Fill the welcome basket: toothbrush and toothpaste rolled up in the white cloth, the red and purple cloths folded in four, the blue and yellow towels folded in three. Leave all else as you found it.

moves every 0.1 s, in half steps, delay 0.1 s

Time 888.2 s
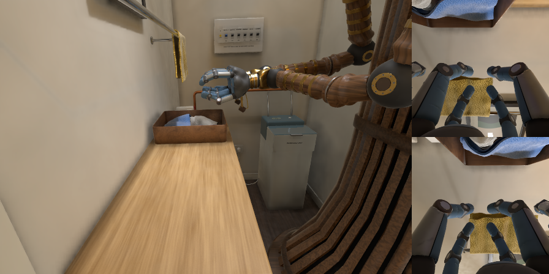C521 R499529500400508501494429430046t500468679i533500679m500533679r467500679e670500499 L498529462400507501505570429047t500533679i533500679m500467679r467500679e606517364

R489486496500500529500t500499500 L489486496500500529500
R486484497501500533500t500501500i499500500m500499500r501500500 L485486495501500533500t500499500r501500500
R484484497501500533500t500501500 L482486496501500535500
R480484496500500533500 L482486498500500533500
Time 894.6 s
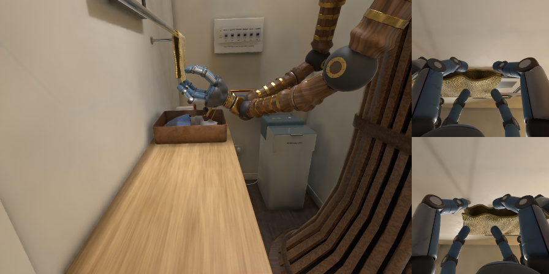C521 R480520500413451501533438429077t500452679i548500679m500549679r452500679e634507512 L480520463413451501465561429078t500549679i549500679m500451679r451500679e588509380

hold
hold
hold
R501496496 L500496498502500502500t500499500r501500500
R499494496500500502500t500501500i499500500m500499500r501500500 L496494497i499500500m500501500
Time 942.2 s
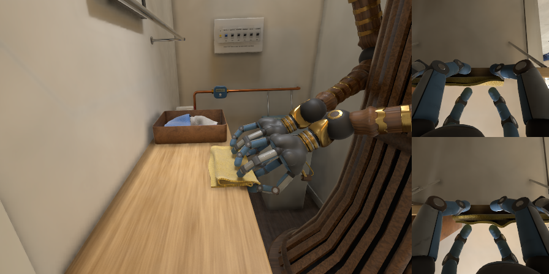C521 R529582419415553501461440430062t500459679i541500679m500540679r459500679e670506470 L528582382415552500537560429059t500539679i540500679m500461679r461500679e662506320

R504500501t500505500i494500500m500495500 Lt500495500i495500500m500505500r505500500
Rt500505500i495500500r504500500 L502498500t500495500i495500500m500505500r505500500
R502500500t500505500i494500500m500495500r505500500 L504500501t500495500i495500500m500505500r505500500
R504500501t500505500i494500500m500495500r505500500 L504500501500500498500t500495500i495500500m500505500r505500500
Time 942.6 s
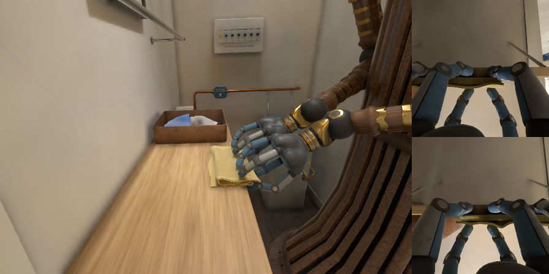C521 R529582419415553501461440430050t500465679i535500679m500535679r464500679e670506470 L529582382415552500537560429047t500533679i534500679m500466679r466500679e662505320

R504500501t500505500i494500500m500495500r505500500 Lt500496500i495500500m500505500r505500500
R504500501t500505500i494500500m500495500r505500500 L502498500t500495500i495500500m500505500r505500500
R502498500500500498500t500505500i495500500m500494500r505500500 Lt500499499i498500499m500501499r501500499
R502498500t500505500i494500500m500494500r505500500 L504500501500500498500t500495497i492500496m500508496r508500496
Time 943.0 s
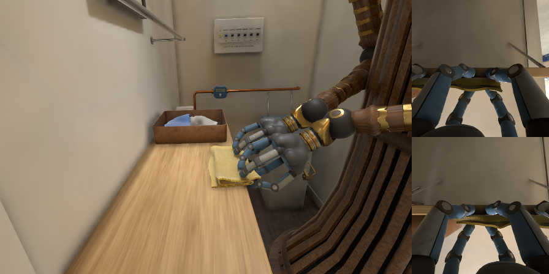C521 R530582419416554501461440430037t500472679i527500679m500528679r471500679e670505470 L530582382415553500537560429035t500527679i528500679m500472679r472500679e662505319

R502500500t500505500m500494500r505500500 Lt500490495i485500493m500514493r515500493
R502500500500500498500t500505500i494500499m500494499r505500500 Lt500488495i483500492m500517492r517500492
Rt500505500i494500499m500493499r506500500 Lt500492497
R502500502t500505500i494500499m500493499r510500499 L502500500500500498500i492499496
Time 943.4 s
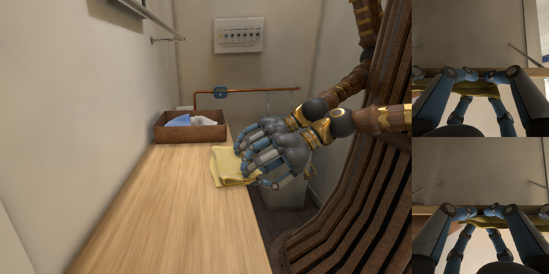C521 R530582419416555501460441430027t500478679i522500679m500524680r475500680e670505470 L530582382416554500538559429018t500519675i517502674m500481675r481499675e662505319

R502500502500500498500t500505500i494500500m500493499r507500499 Lm500509496r509501496
Rt500506500i494500500m500495499r508500499 L502500500498500498500m500510496
Rt500506499i492500498m500497498r508499498 Lt500496498r510501496
Rt500507499i491500498r509499498 L500502500500500498500i493498497
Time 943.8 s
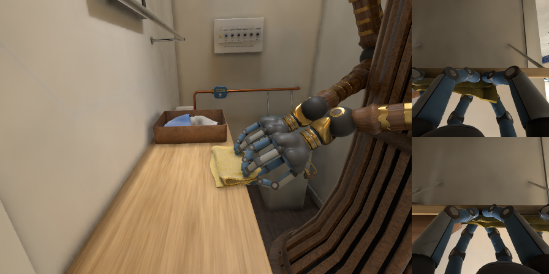C521 R531582419417555501460442429020t500483680i519500681m500522681r479501681e670505470 L530582382416555500538559429018t500518675i516502674m500481675r481499675e662505319

R500502500t500507499i491500498r504498498 Lt500495498m500510495
Rt500502499i491500498 Li492498496
Ri491501498 Lr510501495
Ri490501499 L500500500m500511495r511501495
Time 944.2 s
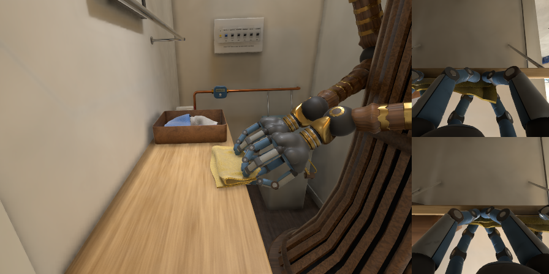C521 R531582419417555501460442429019t500485680i514499681m499524681r478503681e670505470 L530582382417555500539559429017t500518675i516502674m500481675r481499675e662505319

Rt500504498i491501498m501494497r507498496
Rt500509496i488501492m501487494r514498493 Lt500494498i492498496
Rt500513493i482501487m502481490r521498489 Lt500494497
Rt500514492i480501485m502478488r524497487 Lm500512494r511501494
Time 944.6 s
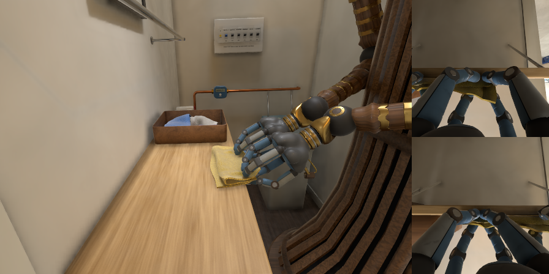C521 R531582419417555501460441429015t500487679i510498680m499522680r480503680e670505470 L530582382417555500539559429017t500518676i516502675m500481676r481499676e662505319

Lt500494497i491498495r512501494
hold
R502500502498500498500 L500500500
R504494503 L502496498
R504488501 L504490499
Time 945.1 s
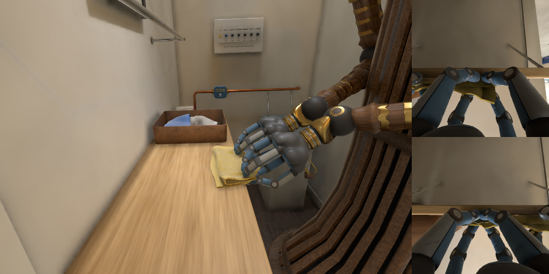C521 R531581419417556501460441430014t500488678i510499679m500521679r480504680e671505471 L530581382417556501539559429016t500517676i516502675m501481676r482499676e663505319

R504484501500500498500 L504482499500502498500
R504478501499500496500 L504478499
R502474500 L502476498501500496500
R500472502500500498500 L500472502
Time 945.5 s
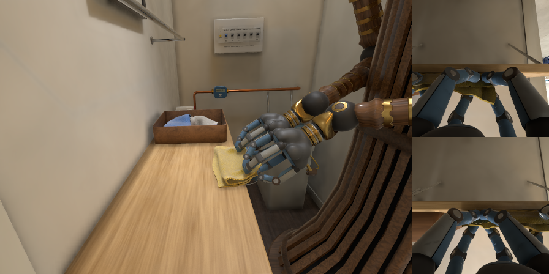C521 R532578419418558501459442430013t500488678i509499679m500521679r480503680e672505472 L531578382418557501539558429016t500517676i516502674m501481676r482499676e664504317

R496468507500500498500 L494466507498500498500
R491460514501500496500 L491462513498500498500
R488456520501500496500 L488456518501500496500e484508497
R485454524499500496500 L483452521501500496500e480510500
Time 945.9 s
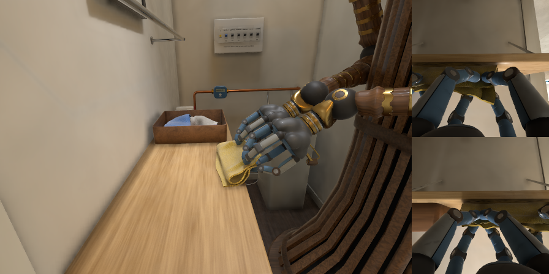C521 R530570420420559501457443430013t500488678i510498679m500521679r480503680e672504475 L530570384419559501540557429016t500517676i516502674m501482676r482499676e662505316

R483454523 L483452523499500496500e478512508
R483458523500500498500i481502488 L485458522
R486466520500500498500 L486466518500500498500
R491476514500502498500 L489476512t500494497
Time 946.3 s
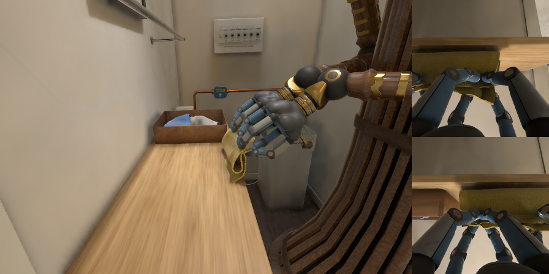C521 R527560425421561500456444430013t500488678i510498679m500521679r481503680e671505478 L527560389421561501542556429016t500517676i516502674m501482676r482499676e658507318

R496488507 L495488505
hold
R500500500 Li490498495
hold
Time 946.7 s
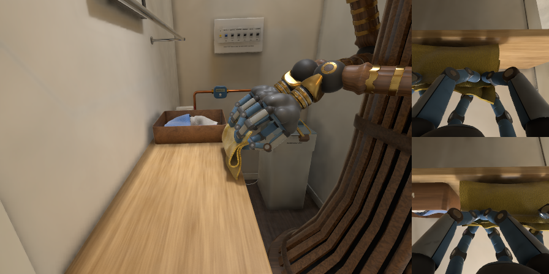C521 R526558427422562501455444430013t500488678i510498679m500521679r481503680e671505478 L526558390421561501542556429016t500517676i516502674m501482676r482499676e657507319

hold
R500486502 L500486500
R497470504500500498500 L498470502500498498500
R495458505 L495458503m500513494
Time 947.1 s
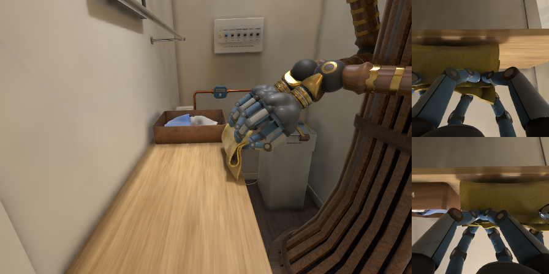C521 R526556427422562501455444430013t500488678i510498679m500521679r481503680e671505478 L526556390421562501543556429016t500517676i516502675m500481676r482499676e657508319

R491452506 L491454506498500498500
R488448508502498498500 L488450508498500498500
R486450509 L485450511501500496500r512501494
R484456511500500498500 L485454513
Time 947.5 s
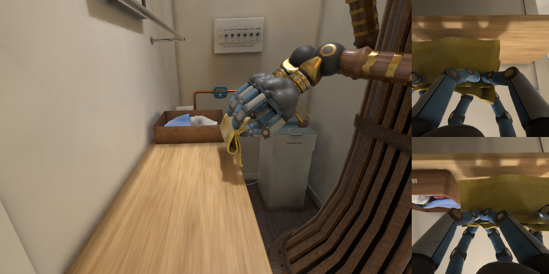C521 R523544428423563500455445429013t500488678i510498679m500521679r481503680e668506479 L523544392423564501544555429016t500517676i516502675m501482676r482499676e653510322

R483462513 L485462515498500498500
R481468523500500498500 L481470525t500493497
R479476534500500498500 L476476536500498498500
R473480552500500498500 L471478553500498498500
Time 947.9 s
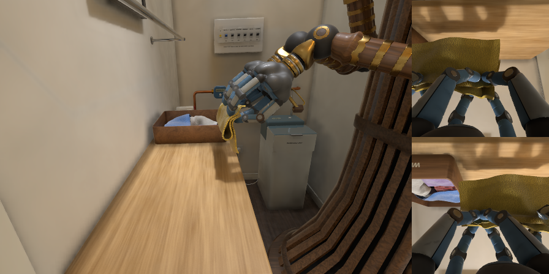C521 R520538432424565501454446429013t500488678i510499679m500521679r481503680e665508478 L519538396424565501545554429015t500517676i516502675m501482676r482499676e646513327

R466480569500500498500 L467480571500500498500t500493496i489498495
R464482578500500498500 L463484580500500498500m499513493r513502494
R463486584500502498500 L462486586501502496500
R463488584500502498500 L465488585
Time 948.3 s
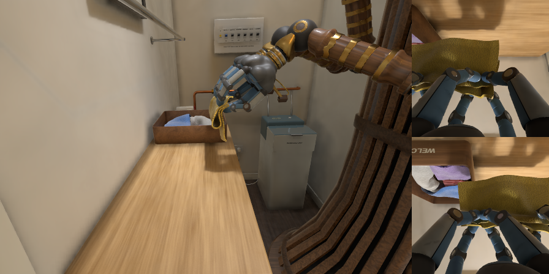C521 R512534448425566500453447429013t500488678i510498679m500521679r481503680e661509479 L512534412425566500547553429016t500517676i515502675m500482677r483499676e629518340

R465490581500500498500 L465492583500500498500t500492496r513501493
R465494581 L465496583500500498500
R465498581m500481490 L465498583
R466500585500502498500 L465500585m500514493
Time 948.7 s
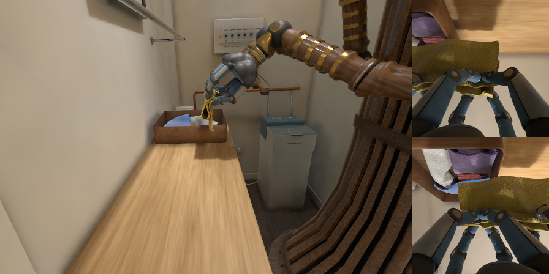C521 R504533467426567500452447429013t500488678i510498679m500521679r481503680e655511479 L503533431426567500547552429016t500517677i515502675m500482677r483499676e611518353

R464500587 L464500587500502498500
R465500583 L466500585
R468502577 L468502579
R473502562502500498500 L473502564502500498500
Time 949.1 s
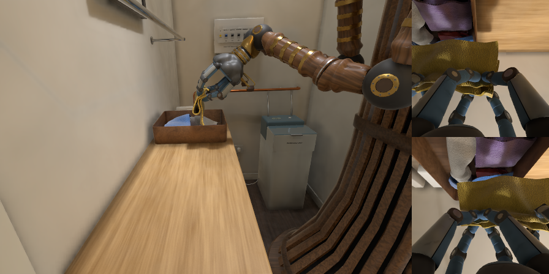C521 R495533486426568500452448430013t500488678i510498679m500521679r481503680e646514478 L495534451426568500548551429015t500517677i515503676m500482677r483499676e596515366

R478502547 L480502547
R485504534 L485504532i489497494
R489506522500502500500 L489508522500502498500
R491510516 L491510516
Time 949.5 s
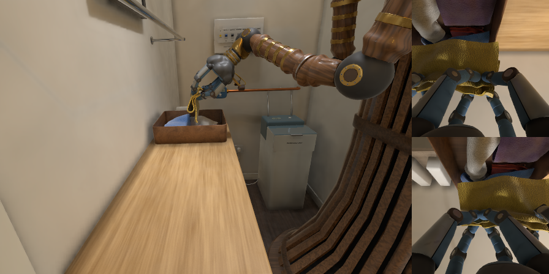C521 R491535496427568501451449429013t500488678i510498679m500521679r481503680e640516477 L490535462427568500548551429015t500517677i515503676m500482677r483499676e589512373

R491512514500500498500 L491514514
R491514514 L491514513502500498500
R494514511 L494514511
R497512505 L499512506
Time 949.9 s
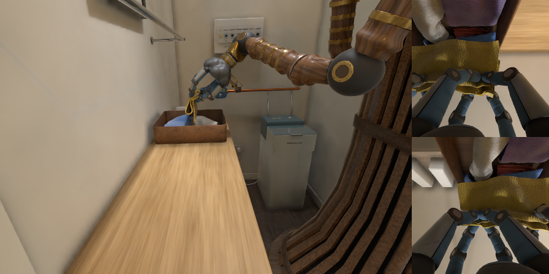C521 R488538500428569501451449430013t500488679i510498679m500521679r481503680e637517477 L488539465428569500549551429016t500517677i515503676m500482677r483499676e587511375

R500506502 L502508502
R502502500500500498500 L500502500
hold
L500498498500502498500
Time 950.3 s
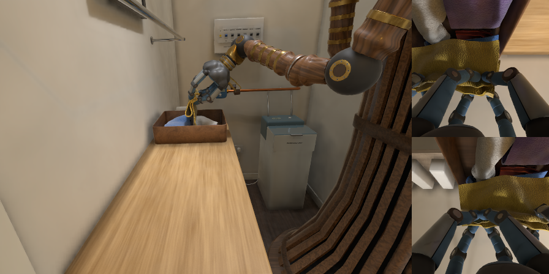C521 R488540501428570501450449429013t500488679i510498679m500521679r481503680e637517476 L487540466428569500549551429016t500517677i515503676m500482677r483499676e587511376

hold
L502498498500500500500
hold
hold
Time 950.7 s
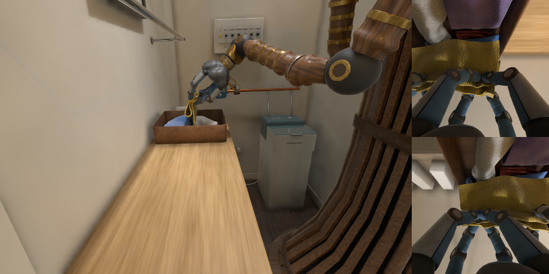C521 R488540501428570501450449430013t500488679i510498679m500521679r481503680e636517476 L487541466429570501549550429016t500517677i515503676m500482677r483499676e586511376

R503496496 L503496496
R503496495 L505496495
hold
hold
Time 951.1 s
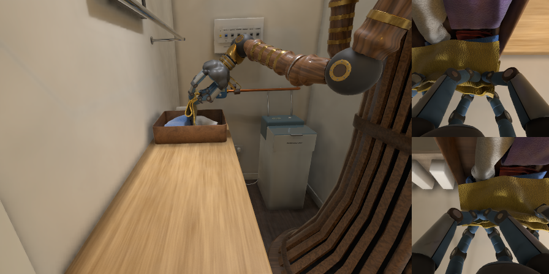C521 R488540501428570501450449430013t500488679i510498679m500521679r481503680e637517476 L488540466428570501549550429016t500517677i515503676m500482677r483499676e587511375

hold
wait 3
R495498495 L493498494
R487500493 L485500493
R485502493 L483504494500500502500
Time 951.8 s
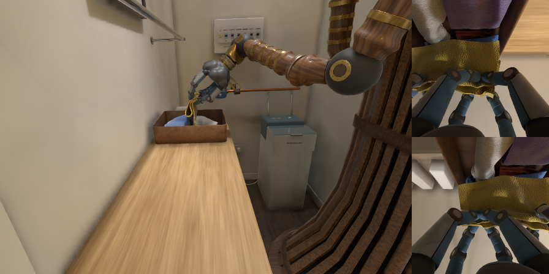C521 R487540500428570501450449430013t500488679i510498679m500521679r481503680e635517476 L486540466428570500549550429016t500517677i515503676m500482677r483499676e586510375

R487502493 L485506495
R495504497 L493508494
R500506498 L503510496
R506510499500502500500 L506514499
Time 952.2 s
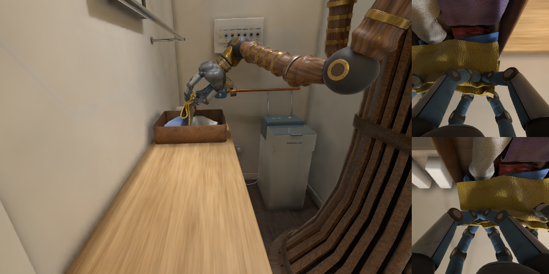C521 R484542500428570501450449430013t500488679i510498679m500521679r481503680e633517476 L484543465428569500548551429016t500517677i515503676m500482677r483499676e586510375

R507514497 L506518499500500498500
R507516497500500498500 L506520499
R508516500 L509522498500500498500
R513518498501500496500 L513524498501500496500
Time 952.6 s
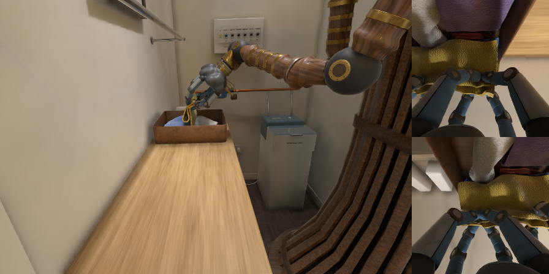C521 R485545500429570501449450430013t500488679i510498679m500521679r481503680e635517476 L485548465429570500549550429016t500517677i515503676m500482677r483499676e586511375

R519520498500500492500 L518522500502500492500
R527522499500500490500 L527522499500500490500
R533524499500500488500 L533524499500500488500
R535524499499500485500 L535526497501500486500
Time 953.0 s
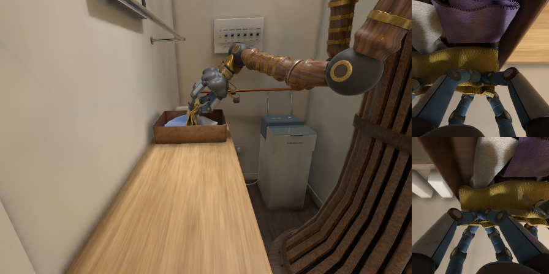C521 R491551500434575501446454430013t500488679i510498679m500520679r481503680e637517476 L490554465434575500553547429015t500517677i515503676m500483677r483499676e587511375

R535524499499500484500 L535526499501500484500
R533526499502500482500 L533526499500500482500
R533526499502500482500 L531526498500500482500
R531524500500500482500 L531526500500500482500
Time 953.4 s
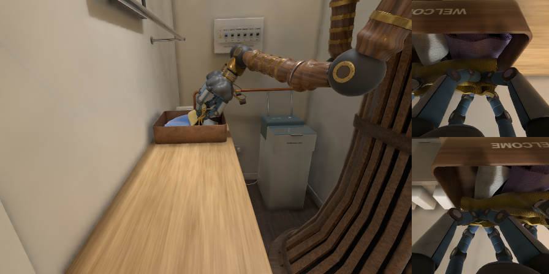C521 R498557500444583501440461430013t500487679i510498679m500520678r481503680e638516477 L497560466444583500558539429015t500517677i515503676m500483677r483498676e588511375

R527522499500500482500 L529522500500500482500
R523518498499500484500 L523516498501500484500
R519514498500500488500 L519512498500500488500
R515510497500500490500 L517510497500500490500
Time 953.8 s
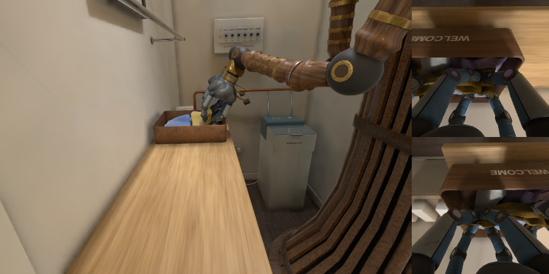C521 R503562500453588501436467430013t500487679i510498680m500520678r481503680e636517476 L502565466454589500562533429015t500517677i515503676m500483677r483498676e587511375

R513508496500500490500 L515508499500500492500
R511506498 L511506498499500494500
R509506498501500494500 L507502497501500494500
hold
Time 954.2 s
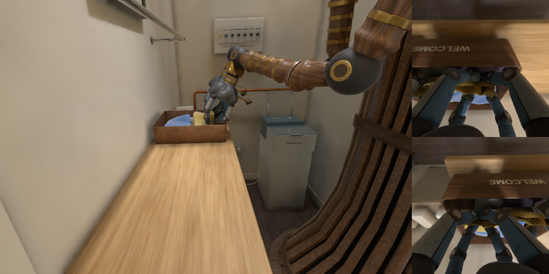C521 R506564500459591501434471430013t500487679i510498680m500520678r481503680e635517476 L505567466459591500564529429015t500517677i516503676m500483677r484498676e587511376

R502498498
hold
hold
hold
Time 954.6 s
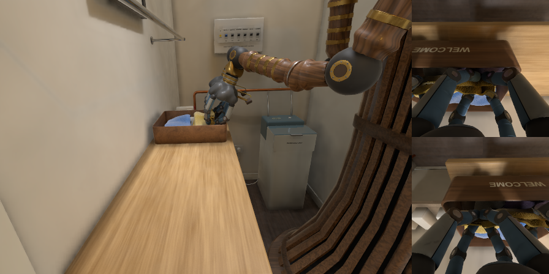C521 R506564500459591501434472430013t500487679i510498680m500520678r481503680e635517476 L505567466459591500564529429015t500517677i516503676m500483677r484498676e587511376

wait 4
Rt500510495i486502491m500485493r518497491 Li490497495m500511494r511502495
R502496498498498498500t500501498i499502496m500493498r508497496 L502498500500502498500t500495498i494497497m500508496r507502497
R500494498t500497499i505503498m500497500r503497498 Lt500502500i502497500m500499499r499502500
R500494498501500496500t500491499i512503499m500503500r497498498 L500496500499500496500t500506502i508497503m501494502r493502503
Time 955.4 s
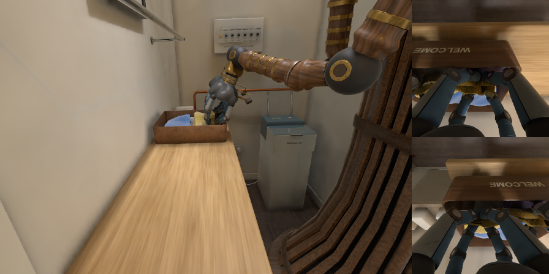C521 R506564500460592500435472430016t500484679i513497679m500520679r480501680e633517476 L505567466460592501564528428017t500519678i516503677m499482677r483498676e587510376

R500494498501500494500t500496500i507504500m500499500r502498499 L502496500499500494500i508497502m501494502
R500496498499500494500t500492500i511504501m500503500r497499499 L502496500501500494500t500506501i510498502m501492502r491501502
R500496498499500494500i508503500m500503499 L502498498501500494500m500495501r494501501
R502496498501500494500t500490500i512502500m500508499r492499499 L500498498499500494500t500504500m500496500r496500500
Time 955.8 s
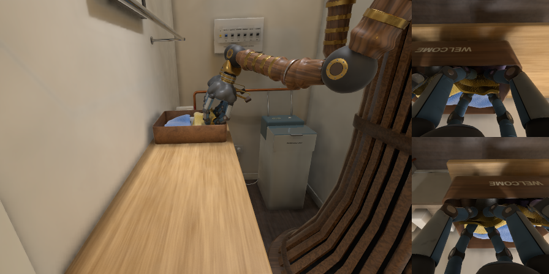C521 R506564500465594500433475430028t500475679i525501679m500523679r477500679e630518475 L505566466464593501565525428033t500526679i527500679m500474679r474500679e585510377

R500496498501500494500t500497500i505500500m500504500r496500500 L500498498499500494500r498500500
R502498498500500492500t500496500i504499500m500506500r494500500 L500496498501500494500t500504500i503500500m500496500r497500500
R502498498500500492500t500498500i501499500m500505500r495500500 L502496498502500492500t500502500i502500500m500497500
R503498496500500490500t500496500i503499500m500506500r494500500 L503498496500500490500t500505500i504500500m500495500r495500500
